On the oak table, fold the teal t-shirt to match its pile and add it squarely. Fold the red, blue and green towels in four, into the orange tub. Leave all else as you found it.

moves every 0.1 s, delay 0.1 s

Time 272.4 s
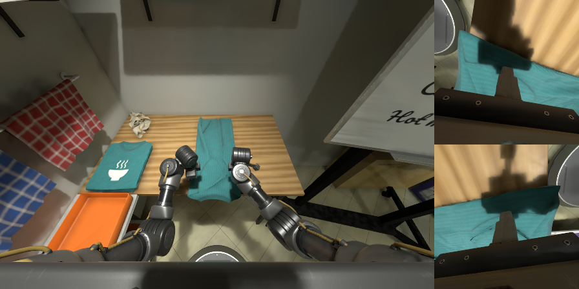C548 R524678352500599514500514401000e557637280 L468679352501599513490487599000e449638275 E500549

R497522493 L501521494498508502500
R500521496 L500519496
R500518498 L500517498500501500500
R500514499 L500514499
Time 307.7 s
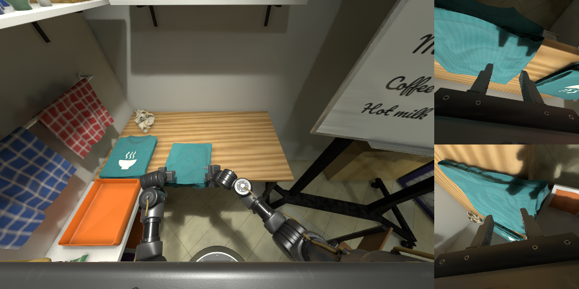C548 R482683359449567554501563423050e560641271 L431681359499578562400502497050e447645249 E500549

R499501500500500500505 L499501500500500499504e468503495
R501501497501500500500 L501501496503496496500e483502490
R503501493503499501506 L502501493506491493508
R504502491504499502500 L503501490508488491500
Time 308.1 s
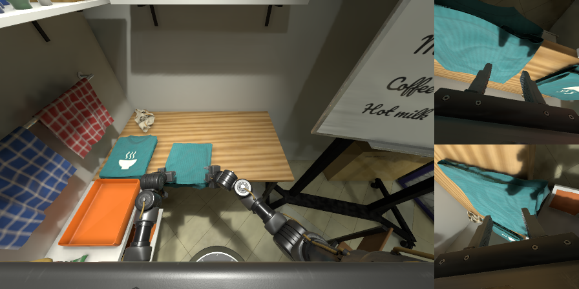C548 R483683358449567555501564423058e562641270 L432682357499577564400505493058e437646246 E500549

R505502491505499502504 L502502489509486491504
R504503491505499501500 L502502490509486491500
R503504491505498501504 L501503491509486490505
R503504492504498502500 L501503491509486490500e514497481
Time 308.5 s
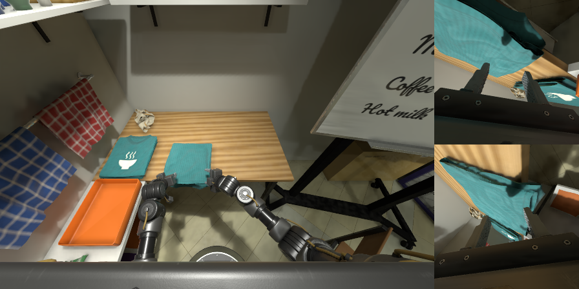C548 R484684354447562558501569427066e565642266 L432682354496569572405520476067e443646238 E500549

R504504493504499502505 L502503491509486490504e507498482
R504504492504499502500 L503504492509487491500e501499483
R503504492505498502500 L502504493509487491500e499499485
R502503495 L501502496506491494500e492500490
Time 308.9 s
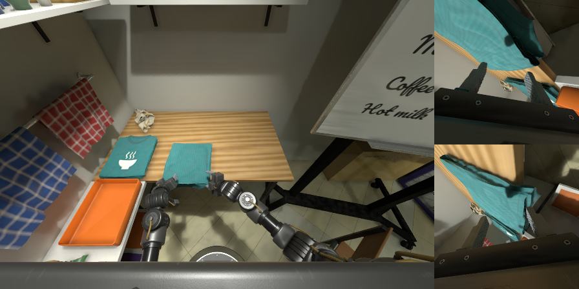C548 R485686351444557560500573432071e568643262 L433684350491561579415536462071e447645231 E500549

L500501498503496497500e484501495
R500501500500500500504 L500501500501499499504e478502498
R501501499501500500500 L500502499502497498500e488501497
R502503497503499501504 L501503497505492494504
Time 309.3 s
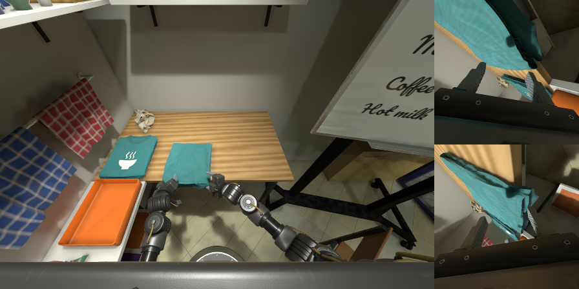C548 R486687350443555561501574433075e569644261 L433685350488557581419542458075e442646228 E500549

R503504495504499501500 L502504495508488491500
R504505495504499502503 L503504495509486490504
R503505496504499502500 L503505496508486491500e517497498
R502506496505498502500 L502506498508486490500e510498500
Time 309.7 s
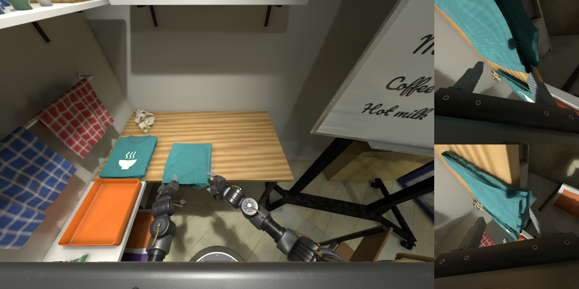C548 R487688349441551563500578437082e570644259 L434686348481551584433556451083e446645226 E500549

R501505497504498501500 L501505499507490492500e499500501
R500503499 L500502500e489502502
R500500500501500500500 Le482503502
R500501500501500500504 L500502500501497499505e487502503
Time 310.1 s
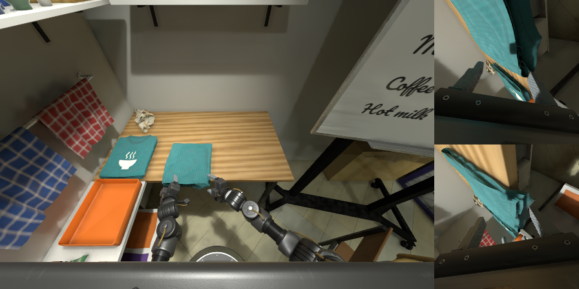C548 R487690348439547564500580441082e572644257 L434688348476546585443565449083e447645226 E500549

R501505498503499500500 L501506499504492495500
R502508498505498501507 L503509499507489491509
R502510497506498502500 L503511499508487490500
R502508498505498501500 L502510499507489492500e508500507
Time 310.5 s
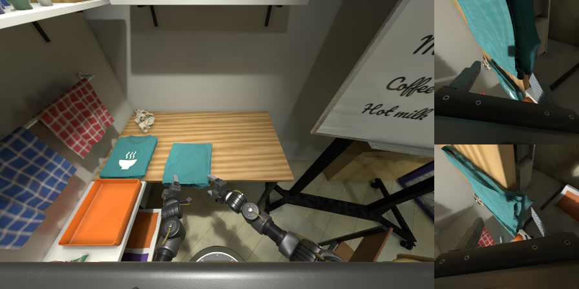C548 R488692347438544565501583445089e572644257 L435690347470543585455572448092e447645227 E500549

L501506499504494495500e490503507
Le477504506
Le475503506
R499501500500500501503 L499501500501499499505e479502508
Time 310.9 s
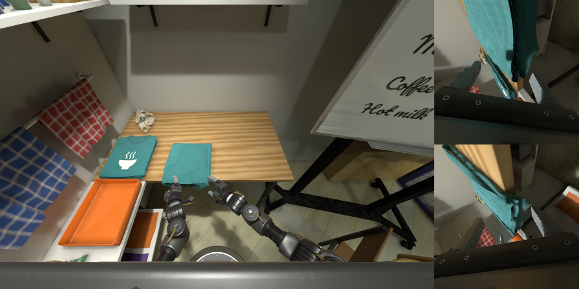C548 R488694347437541566501585447089e572645257 L435692347466541585464577448092e445646230 E500549

R501505499502500501500 L501506500503494496500e495501509
R502509499504499501506 L502511499506490493509
R502513498505498501500 L502515499508487491500
R502512499505498501500 L502515498508487490500
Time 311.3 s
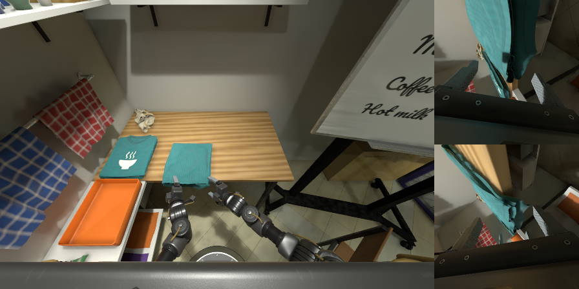C548 R488696347436538566501587450095e571645257 L435695347461538584474582450101e442646233 E500549

R501508499504499501500 L502511499505492493500e511499511
Le496501507
R499501499500500500503 L499501500500499500505e489502506
R499504499501499500500 L500506499502496497500e500500509
